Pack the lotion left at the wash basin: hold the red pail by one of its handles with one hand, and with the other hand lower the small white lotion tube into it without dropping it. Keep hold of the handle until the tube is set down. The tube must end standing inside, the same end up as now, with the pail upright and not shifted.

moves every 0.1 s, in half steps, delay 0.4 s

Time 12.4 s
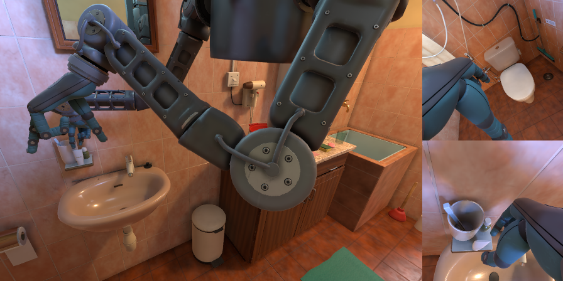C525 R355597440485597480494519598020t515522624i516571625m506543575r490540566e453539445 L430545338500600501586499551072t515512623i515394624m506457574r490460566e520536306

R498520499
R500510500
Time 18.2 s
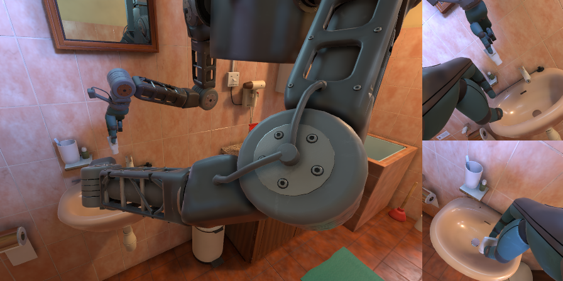C525 R410578412498597476443519580006t515533624i515563625m506545564r490542557e492545463 L430592369477588541545547424011t515472624i515435625m506457574r490460566e521527289

B485500500
B479500500
B473500500
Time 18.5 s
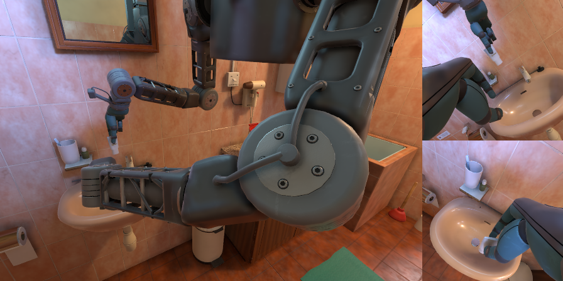C525 R410578412498597476443519580006t515533624i515563625m506545564r490542557e492545464 L430592369476588541545547424011t515472624i515435625m506457574r490460566e521527289

B467500500
B461500500
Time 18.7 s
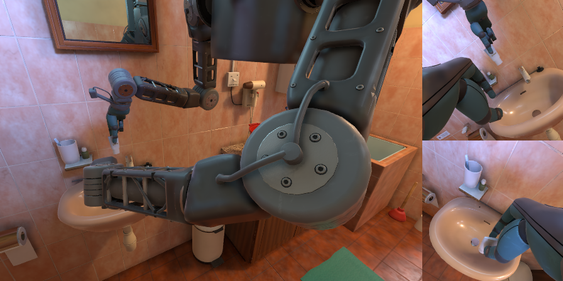C525 R412578413498597476443519580006t515533624i515563625m506545564r490542557e495545465 L431592370476588540545547424011t515472624i515435625m506457574r490460566e524527291

B457500501
B452500501
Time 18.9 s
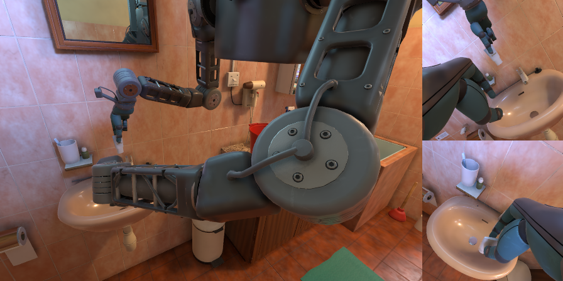C525 R415578415498597476443519580006t515533624i515563625m506545564r490542557e497545466 L434592371477588540545547424011t515472624i515435625m506457574r490460566e526527292

B448500500
B443500500
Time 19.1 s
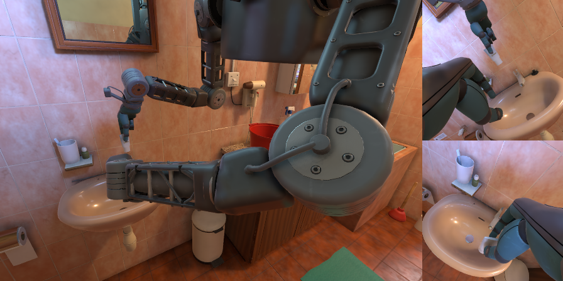C525 R421578418498597476443519580006t515533624i515563625m506545564r490542557e503545470 L440592375477588540545547424011t515472624i515435625m506457574r490460566e532527295

B439500500
Rt499505499 B436501501
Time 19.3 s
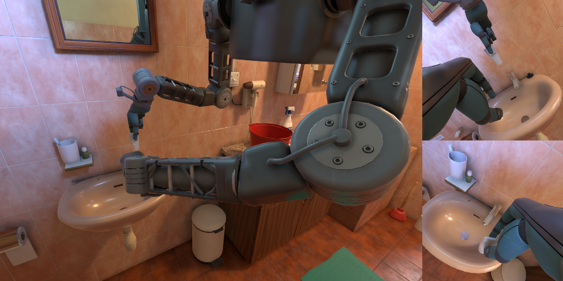C525 R431578424498597476443519580006t515533624i515563625m506545564r490542557e515545477 L450592380477588540545547424011t515472624i515435625m506457574r490460566e544527302

B433501501
B430500501
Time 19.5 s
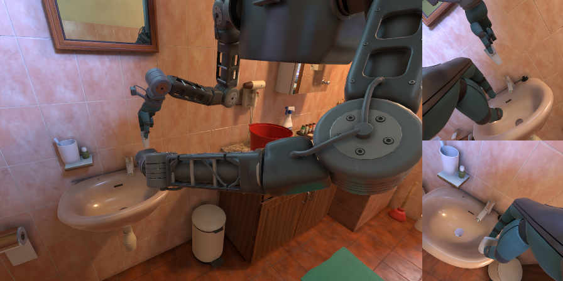C525 R438578428498597476443519580006t515533624i515563625m506545564r490542557e520545480 L457592385476588540545547424011t515472624i515435625m506457574r490460566e549527305

Rt500507498i501492498 B428500500
B426500500
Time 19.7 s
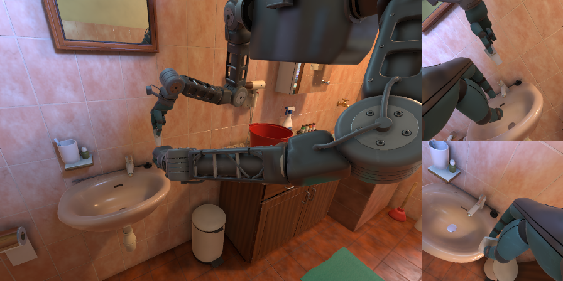C525 R452578436498597476443519580006t515533624i515563625m506545564r490542557e537545489 L471592393476588540545547424011t515472624i515435625m506457574r490460566e566527315

B425500500
B424501501
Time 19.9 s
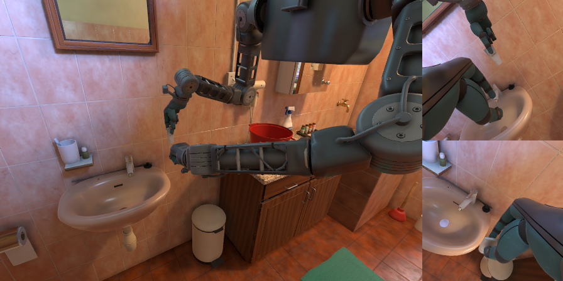C525 R461578441498597476443519580006t514532624i515563625m506545564r490542557e543545493 L481592398476588540545547424011t515472624i515435625m506457574r490460566e573527319

B424501501
B424500501
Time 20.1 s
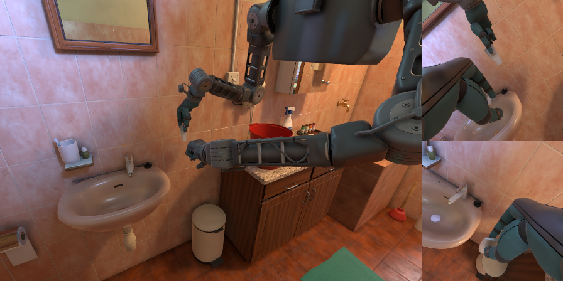C525 R474578449498597476443519580006t514532624i515563625m506545564r490542557e556545501 L494592406476588540545547424011t515472624i515435625m506457574r490460566e586527326

B424500500
B425501500
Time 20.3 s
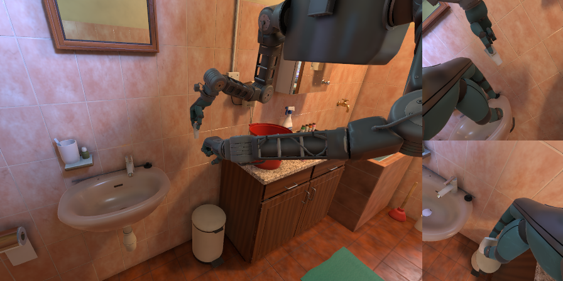C525 R491578459498597476443519580006t514533624i515563625m506545564r490542557e577545513 L511592416476588540545547424011t515472624i515435625m506457574r490460566e606527338

B426501500
B428500501
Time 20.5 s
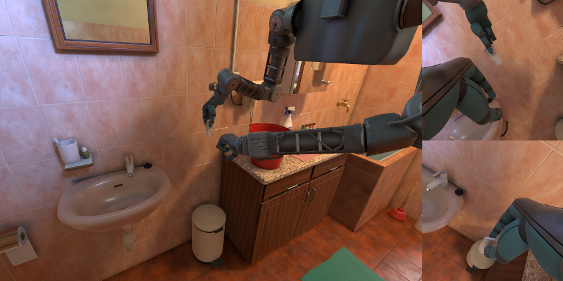C525 R502578465498597476443519580006t514533624i515563625m506545564r490542557e583545517 L521592421476588540545547424011t515472624i515435625m506457574r490460566e614527342

B431500501
B434501500
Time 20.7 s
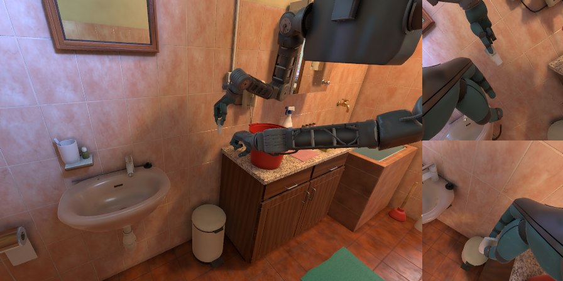C525 R519578475498597476443519580006t514533624i515563625m506545564r490542557e604545529 L538592432476588540545547424011t515472624i515435625m506457574r490460566e634527355

B437501500
B440500500
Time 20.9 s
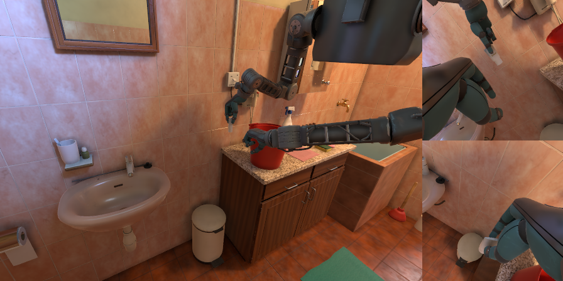C525 R532578483498597476443519580006t514533624i515563625m506545564r490542557e617545537 L552592439476588540545547424011t515472624i515435625m506457574r490460566e648527362

B444500501
B449501500
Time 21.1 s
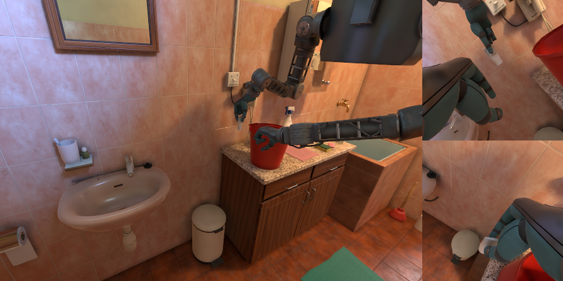C525 R542578488498597476443519580006t514533624i515563625m506545564r490542557e623545540 L562592445476588540546547424011t515472624i515435625m506457574r490460566e654527366

B454501500
L498500499 B458500500
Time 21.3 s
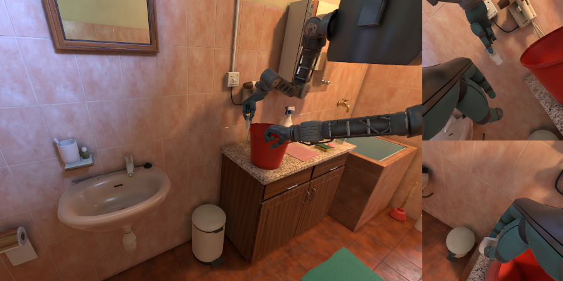C525 R554578495498597476443519580006t514533624i515563625m506545564r490542557e635545547 L573592451476588540546547424011t515472624i515435625m506457574r490460566e666527373

B463500501
B469501501
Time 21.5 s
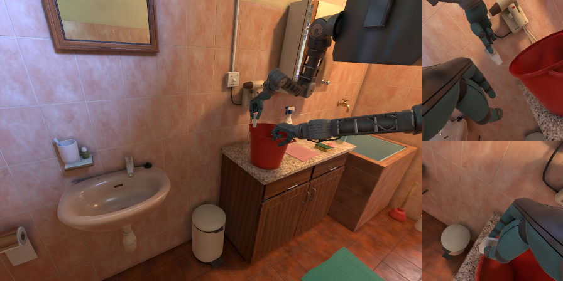C525 R564578501498597476443519580006t514533624i515563625m506545564r490542557e645545553 L584592458476588540546547424011t515472624i515435625m506457574r490460566e676527379

B475501500
B480500500
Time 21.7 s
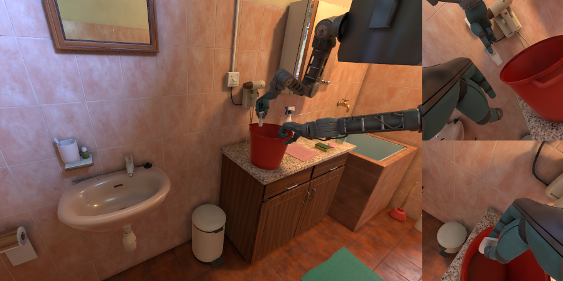C525 R573578506498597476443519580006t514533624i515563625m506545564r490542557e654545558 L592592463476588540546547424011t515472624i515435625m506457574r490460566e685527384

B486500500
B492500500
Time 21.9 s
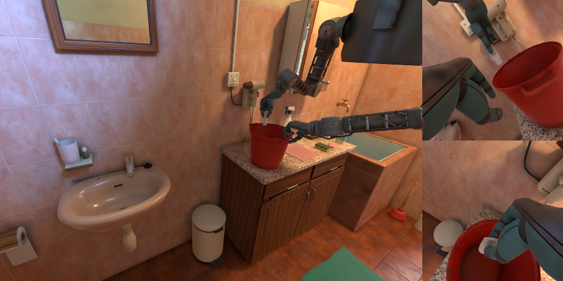C525 R580578510498597476442519580006t514533624i515563625m506545564r490542557e661545562 L599592467476588540546547424011t515472624i515435625m506457574r490460566e692527388

hold
hold
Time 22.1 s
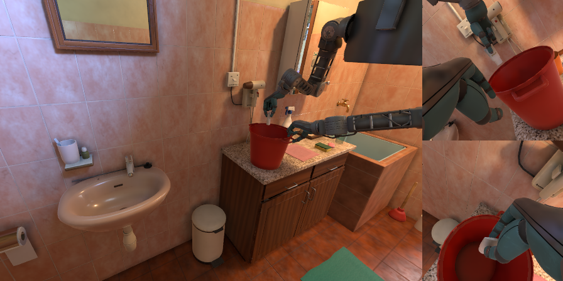C525 R585578513498597476442519580006t514533624i515563625m506545564r490542557e668545566 L605592470476588540546547424011t515472624i515435625m506457574r490460566e698527392

hold
hold
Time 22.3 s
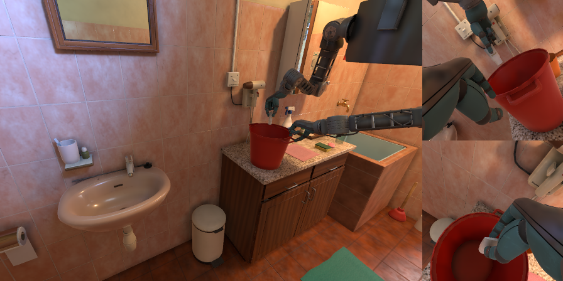C525 R587578515498597476442519580006t514533624i515563625m506545564r490542557e669545567 L607592471476588540546547424011t515472624i515435625m506457574r490460566e700527392

hold
L508504511500502500500
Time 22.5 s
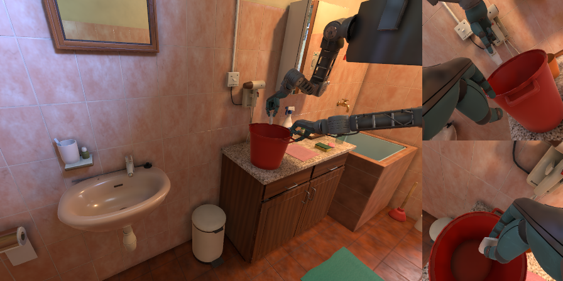C525 R588578515498597476442519580006t514533624i515563625m506545564r490542557e669545567 L608592472476588540546547424011t515472624i515435625m506457574r490460566e700527393

L516510522
L524516533500504500500
